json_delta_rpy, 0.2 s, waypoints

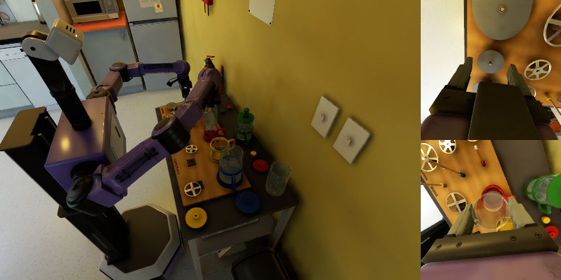R 547 140 192, 8 30 -95, 97 -25 0, 67. L 483 479 53, 0 0 -100, 1 -100 0, 71. Base. Camera 322 -675 818, 18 69 -70, 96 -29 -3

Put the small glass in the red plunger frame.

{"right": {"position": {"x": 0.9, "y": 3.8, "z": -3.2}, "grip": 0.65}, "left": {"position": {"x": -0.1, "y": -0.1, "z": 0.1}}}
